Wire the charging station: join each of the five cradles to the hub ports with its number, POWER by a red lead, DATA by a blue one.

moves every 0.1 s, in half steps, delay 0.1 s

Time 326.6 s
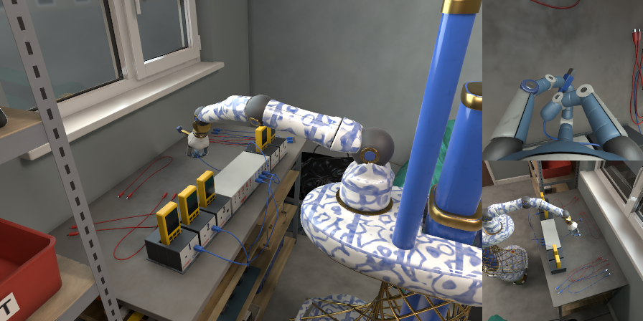C528 R447664584472587542577494564012t500495643i482490595m495516646e515583498

R564410519491494511500
R569398519489492512500
R572392520488492513500
R574392518487492516500
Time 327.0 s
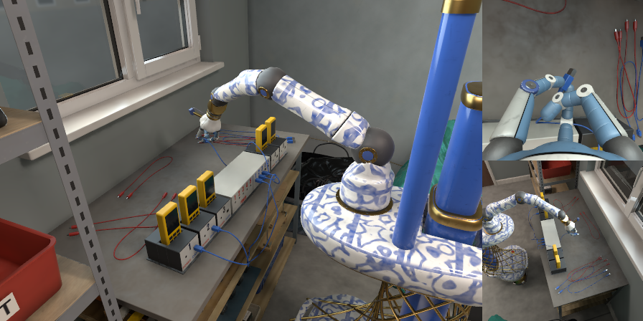C528 R461644587463586535574505568012t500495643i482490595m495516646e528562502

R574392516489490518500
R572388507489490518500
R570388498490490519500
R567388482489488520500
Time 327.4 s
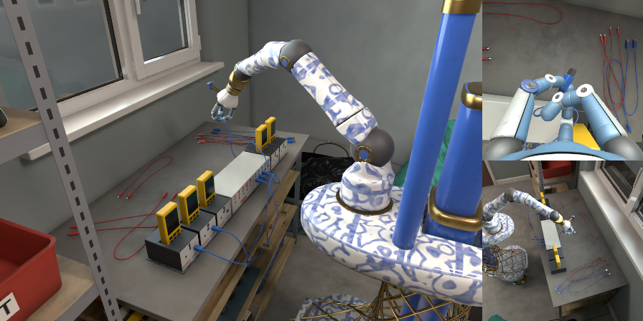C528 R476621589449582526567519571012t500495643i482490595m495516646e546546503

R561390466487488519500
R547396444487488516500
R533406422488488513500
R523416404488488510500
